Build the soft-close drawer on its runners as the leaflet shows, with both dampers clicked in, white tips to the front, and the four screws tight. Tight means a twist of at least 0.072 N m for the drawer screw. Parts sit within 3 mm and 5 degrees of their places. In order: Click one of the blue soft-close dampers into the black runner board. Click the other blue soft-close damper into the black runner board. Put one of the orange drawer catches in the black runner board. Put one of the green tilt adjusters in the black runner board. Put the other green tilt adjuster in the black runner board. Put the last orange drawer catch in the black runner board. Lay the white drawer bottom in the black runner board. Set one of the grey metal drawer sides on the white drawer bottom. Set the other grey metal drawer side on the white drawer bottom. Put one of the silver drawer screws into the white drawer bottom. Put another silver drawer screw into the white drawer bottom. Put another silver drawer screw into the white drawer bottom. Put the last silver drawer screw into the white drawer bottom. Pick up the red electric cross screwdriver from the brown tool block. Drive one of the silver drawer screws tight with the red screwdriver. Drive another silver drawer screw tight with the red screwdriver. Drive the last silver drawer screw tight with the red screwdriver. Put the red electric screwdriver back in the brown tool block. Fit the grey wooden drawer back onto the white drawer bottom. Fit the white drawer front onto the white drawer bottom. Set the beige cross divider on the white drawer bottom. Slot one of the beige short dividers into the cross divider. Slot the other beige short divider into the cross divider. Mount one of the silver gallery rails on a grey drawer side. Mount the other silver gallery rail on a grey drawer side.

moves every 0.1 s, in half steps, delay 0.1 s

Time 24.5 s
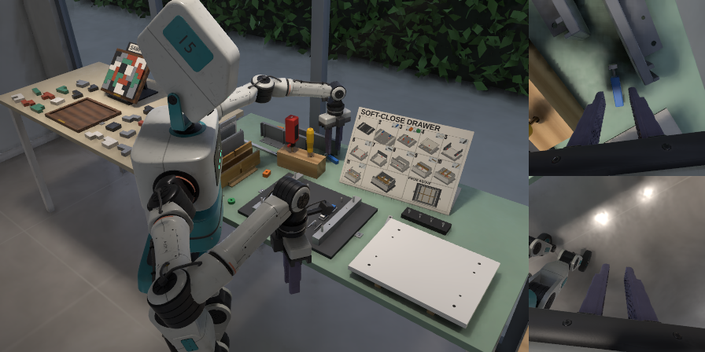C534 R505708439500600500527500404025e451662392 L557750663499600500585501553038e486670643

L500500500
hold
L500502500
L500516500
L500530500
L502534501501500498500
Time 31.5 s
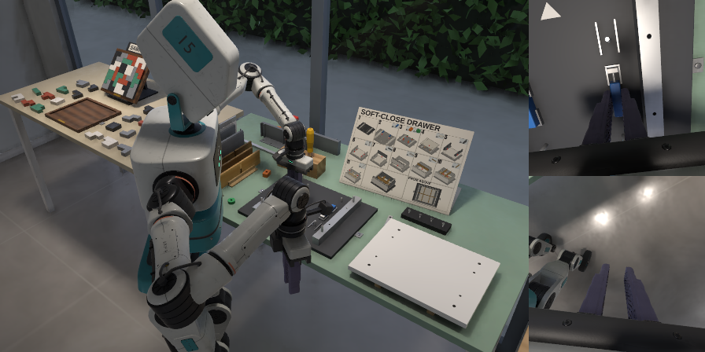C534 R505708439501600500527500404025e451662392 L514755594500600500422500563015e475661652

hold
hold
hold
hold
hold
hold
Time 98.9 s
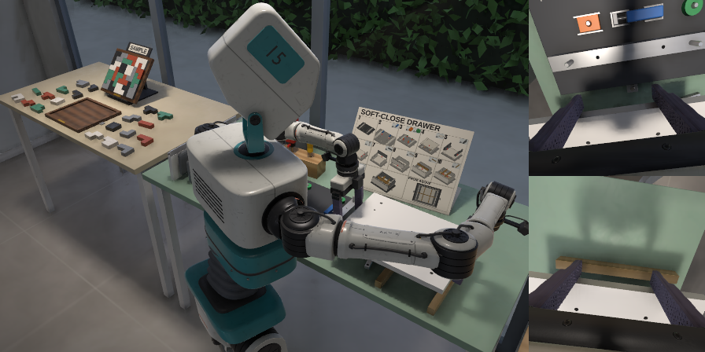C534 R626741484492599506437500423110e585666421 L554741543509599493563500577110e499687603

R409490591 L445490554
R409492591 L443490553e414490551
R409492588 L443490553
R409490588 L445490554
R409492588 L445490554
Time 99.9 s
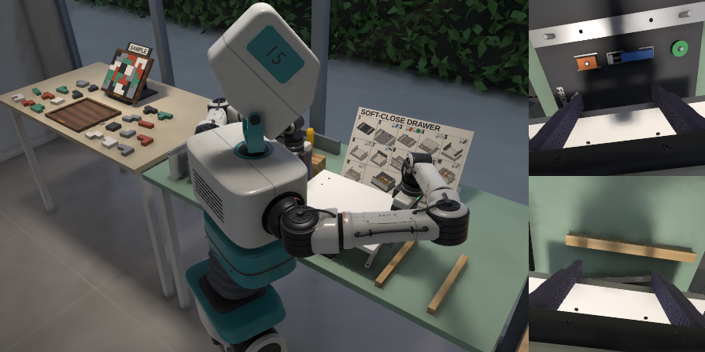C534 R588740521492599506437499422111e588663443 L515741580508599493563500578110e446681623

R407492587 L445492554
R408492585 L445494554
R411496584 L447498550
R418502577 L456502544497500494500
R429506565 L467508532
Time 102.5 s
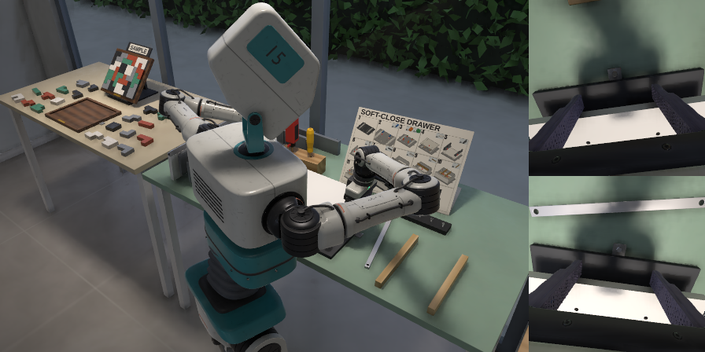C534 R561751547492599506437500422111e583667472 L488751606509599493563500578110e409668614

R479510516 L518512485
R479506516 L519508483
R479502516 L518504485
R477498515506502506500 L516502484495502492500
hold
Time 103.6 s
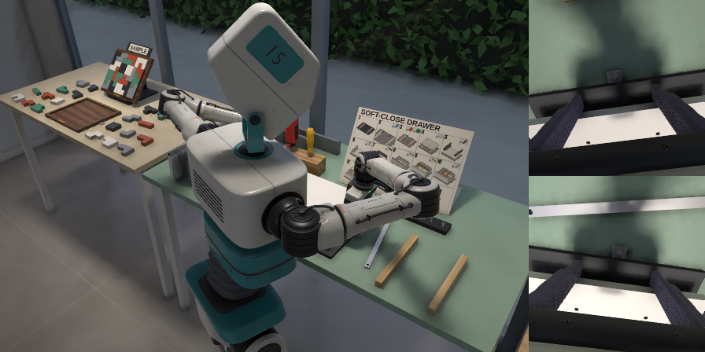C534 R561754547490599508437500422111e583669471 L488755606511599492563499578111e409668614

R511462493 L489470507
R509442489 L492456505500504500500
R508430479500498500500 L498446503500508500500
R513428454498492499500 L503444502502520501500
R519436425497488498500 L507442500503534502500
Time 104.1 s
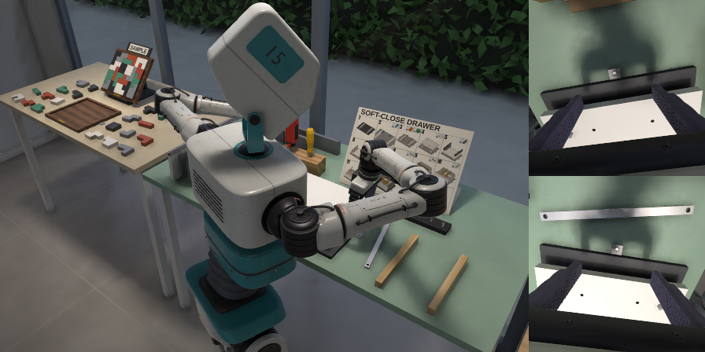C534 R563740543490599509438501421111e585663466 L487744607510599492567499575111e406665612

R523446409497486498500 L510436499505546503500
R524454400497486498500 L511430502507552504500
R525460399498484496500 L512424503510558503500
R526462397498484496500 L512420503510562503500
R526462397495484497500 L512424503507558504500
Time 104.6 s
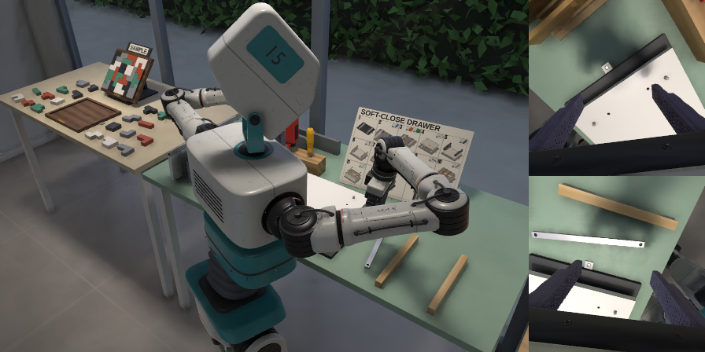C534 R569726518492600506450502414111e587656442 L490724608504600495594498535111e411668615

R526462397495484497500 L511432502507552504500e545506522
R526462397495484497500 L508446502505542503500e539498516
R526464397495484497500 L508460502505532503500
R526464397498484496500 L506476501503524502500
R528462398498484496500 L504486500502516501500
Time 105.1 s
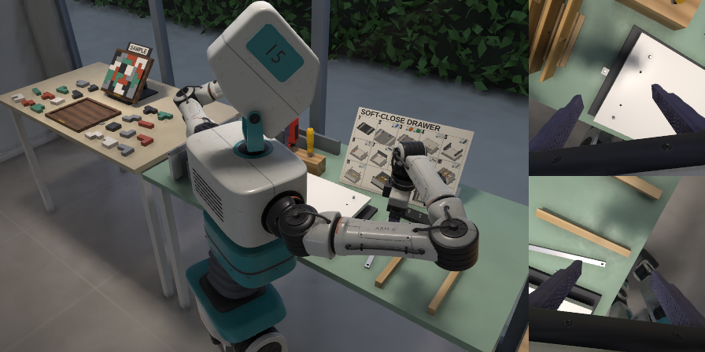C534 R576716490495600503463501407111e582654415 L492709608500600500600500493111e422669620

R526462397496484495500
R526464397495484497500
R527470400497484498500
R526478409498486496500 L500500500
R519496432498490496500
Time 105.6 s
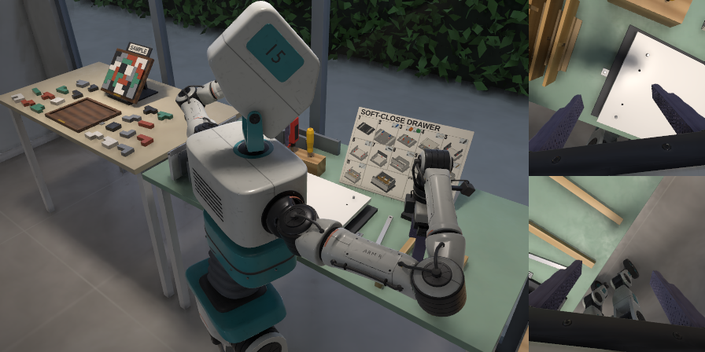C534 R584706462499600502477501403111e568659393 L493708608500600500599500489111e424669621

R510512459497494498500
R506512482
R503504495
hold
hold
B500500498
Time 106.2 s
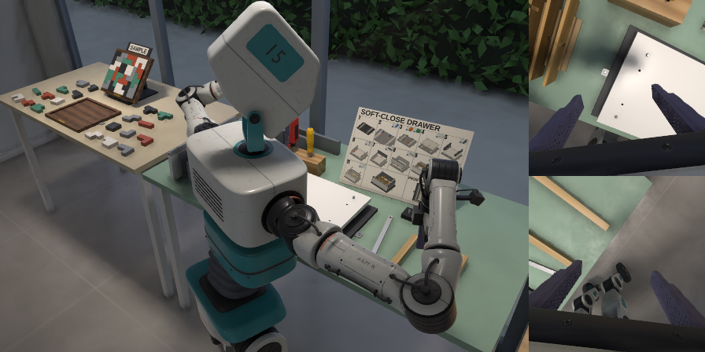C534 R586708454500600500481500402111e563662386 L493708608500600500599500489111e424669621

B500500492
B500500484
B500500476
B500500468
R499500497 L502500501 B500500461
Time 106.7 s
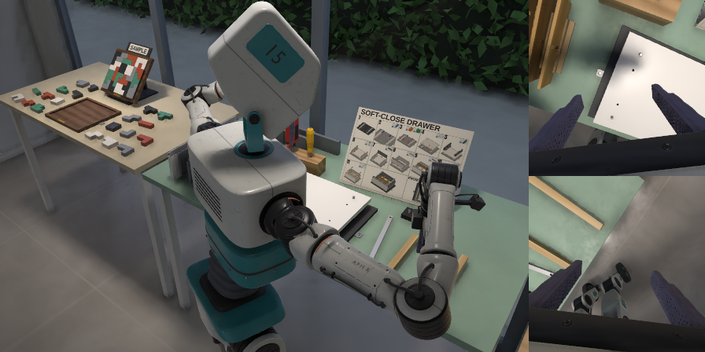C534 R584708449500600500477500403111e558662382 L498708607500600500599500484111e430669622

B500500454
L501500498 B500500447
L501500498 B500500441
B500500436
B500500431
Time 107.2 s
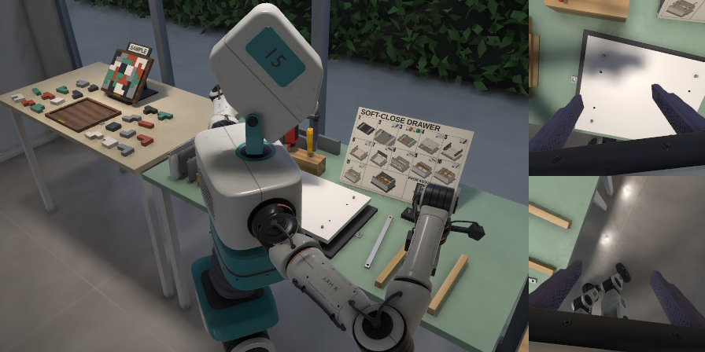C534 R575708428500600500459500409111e536662367 L520708599500600500594500466111e456669627

B500500426
L500500500500502500500 B500500423
R498500499 B500500421
B500500420
B500500419
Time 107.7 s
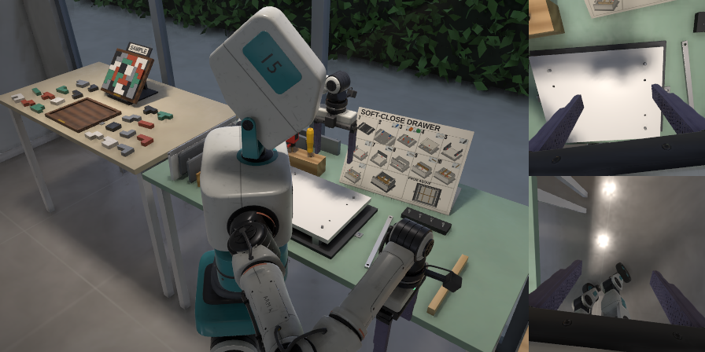C534 R553708401500600500435500424111e499662353 L549708581500600500580500440111e496670625

B500500419
B500500420
B500500422
B500500424
B500500428
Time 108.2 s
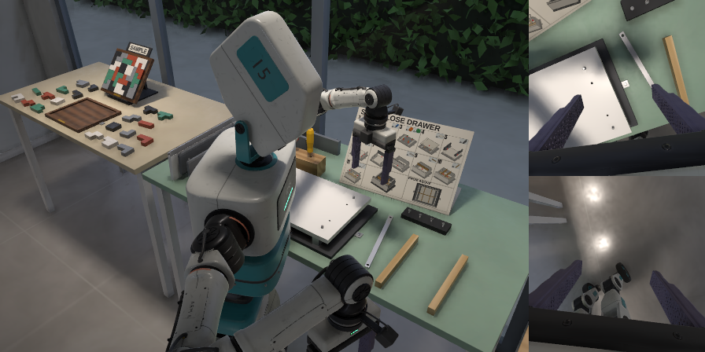C534 R522708379500600500415500448111e456662350 L573708552499600500558500419111e537670610

B500500432
B500500437
B500500442
B500500448
B500500455
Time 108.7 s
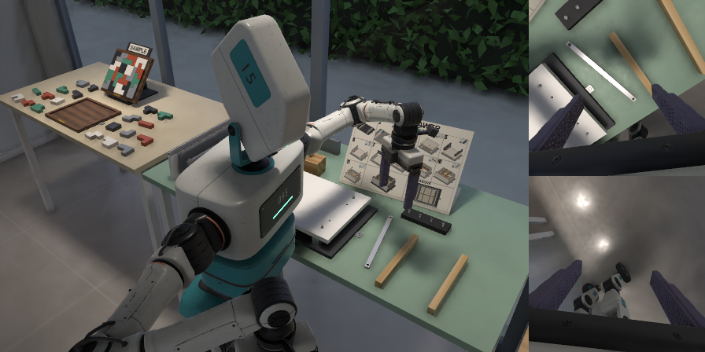C534 R492708369500600500404500471111e421662358 L586708523500600500536500407111e565670589

R503500499 B500500463
B500500470
L499500502 B500500478
B500500486
R502500501 L501500503500498500500
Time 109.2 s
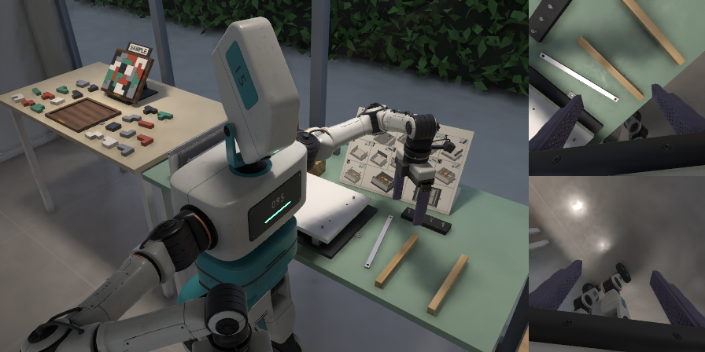C534 R477708367500600500401500484111e405662365 L589708507500600500523500403111e578669575

B492500499
B479500500
B464500500
B452500500
B445500500
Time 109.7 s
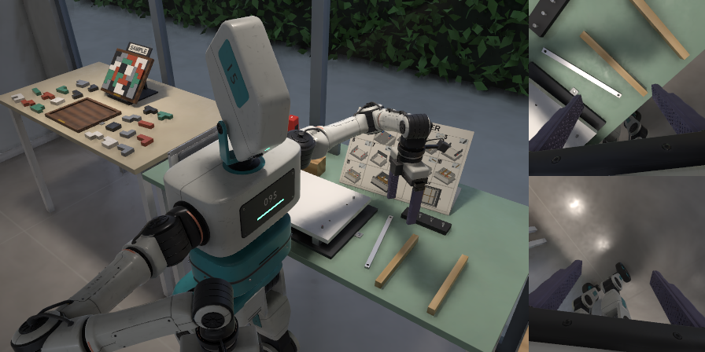C534 R469708372500600501401500485111e397662371 L583708511499600501523501403111e572669579

B445500500
B451500500
L501500498 B462500500
B476500500
B491500501
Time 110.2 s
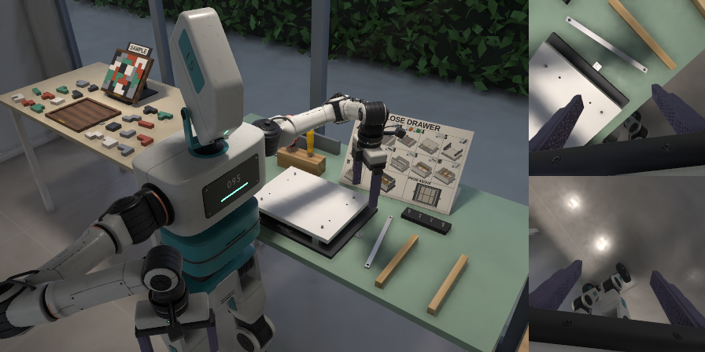C534 R447707390500600500401500485111e376662388 L561708529500600500523500403111e551669597

B500500506
B502500516
B501500527
R499498502500498500500 L498500503 B500500537
R502500501 B500500546
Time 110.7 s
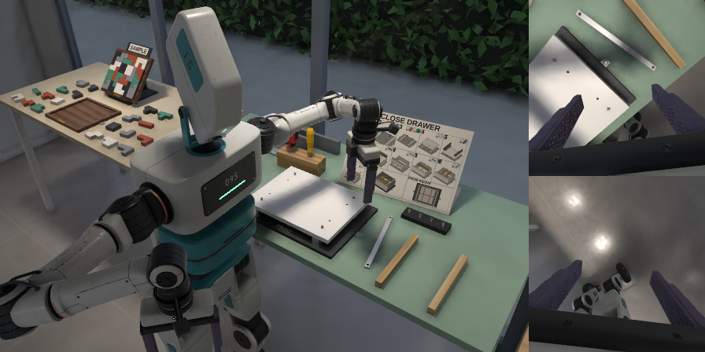C534 R452708391500600500402500480111e380662387 L559708535500600500527500404111e545669603

B499500555
L501500503 B499500562
B500500568
B500500573
B500500576
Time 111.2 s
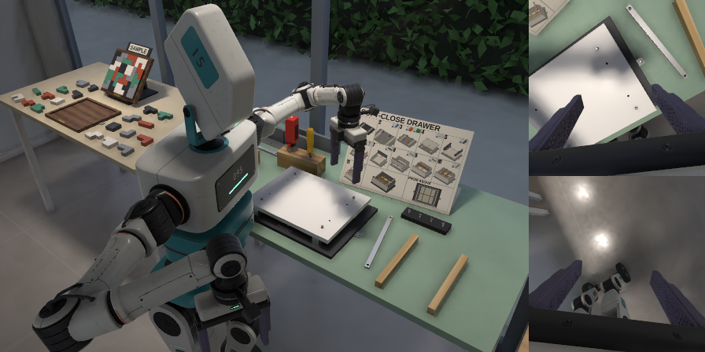C534 R478708397500600500409500459111e409662377 L551708562500600500547500412111e522669624

B500500577
B500500578
R502500501 B500500577
B500500574
R500500500 B500500569
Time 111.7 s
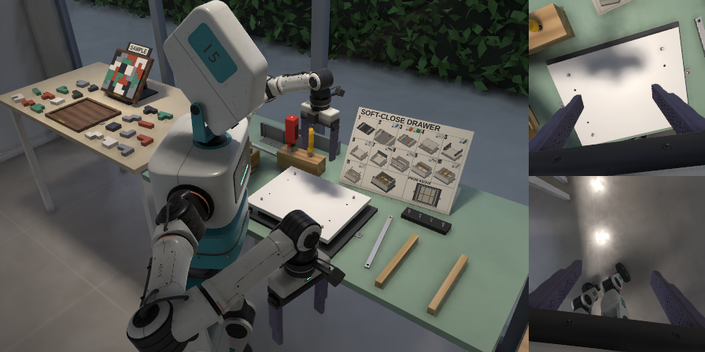C534 R510708413500600500425500434111e450662374 L532708592500600500571500430111e486669644

B500500564
R498500499 B500500557
B500500549
B500500540
L501500498 B500500531
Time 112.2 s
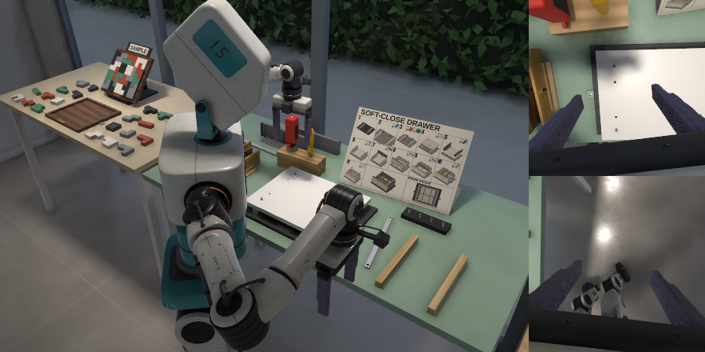C534 R531708433500600500442500418111e482662380 L511708612500600500586500448111e454669651

R499500497 B500500521
B500500510
L501500498
hold
hold
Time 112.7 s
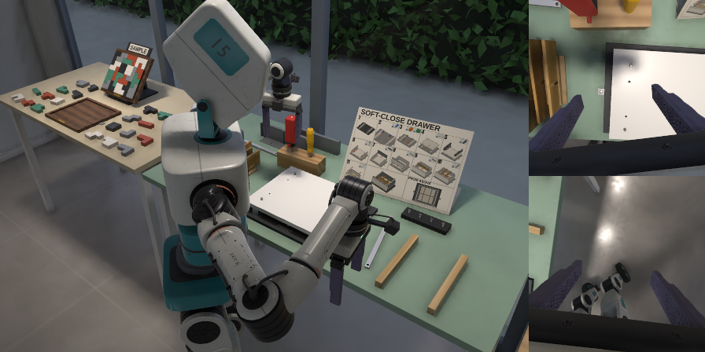C534 R537708439500600500448500414111e491662384 L504708616500600500589500454111e445669652

hold
L501482503500498500460
L506462510500494500460
Re499500502 L516454535499484497460e503478499
Re500502500 L528456563499470495500e488466500
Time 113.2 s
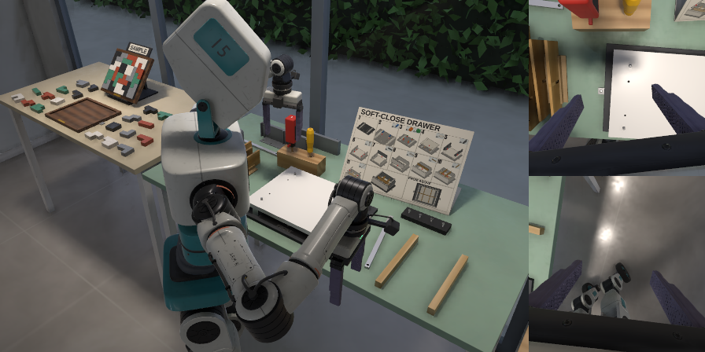C534 R536708439500600500448500415111e491662384 L505704617500600500590500456111e447669652

L536470584500458493460e488480500
L542488594501452491479e496494500
L546498599501452491500
L545500601501452491500
L544502603502450492500
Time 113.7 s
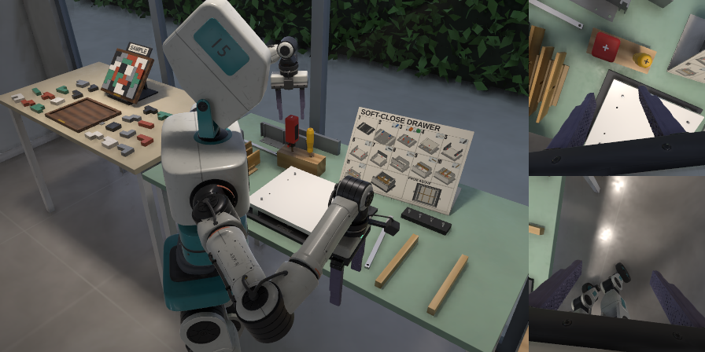C534 R537708439500600500448500415111e491662384 L515697639506600499600494493058e445665652

L546502604502450492500
L546500604504450493500
L546500604507450492500
L546500604508450491500
L546504604507450492500e549488487
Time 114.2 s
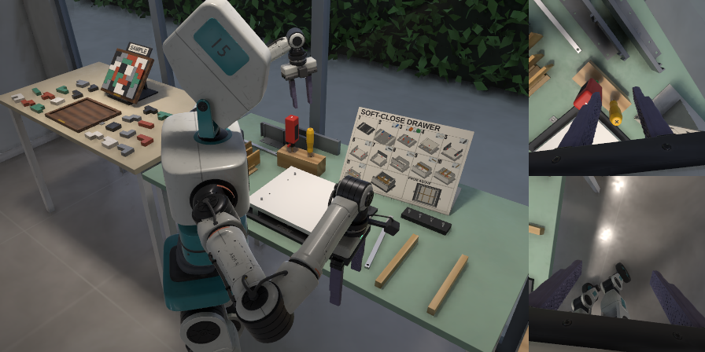C534 R537708439500600500448500415111e491662383 L527697668511599504591488539051e454664651

L545514601507452492500e553486485
L542530594509454493500e554492483
L532560575508464495500
L522588553505476496500
L514604531505486496500
